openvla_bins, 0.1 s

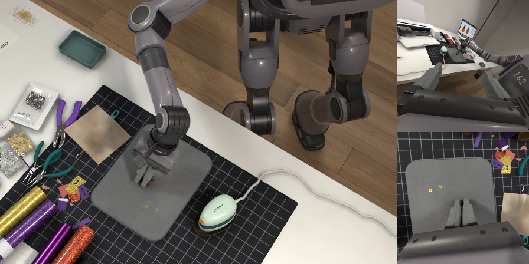R -134 111 1496, -38 65 66, -86 -52 2, 8. L 526 -166 1361, -95 30 2, -29 -95 14, 94. Camera 1407, 6 -47 -88

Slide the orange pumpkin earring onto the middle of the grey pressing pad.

129 128 125 128 128 128 26 128 128 128 128 128 128 255
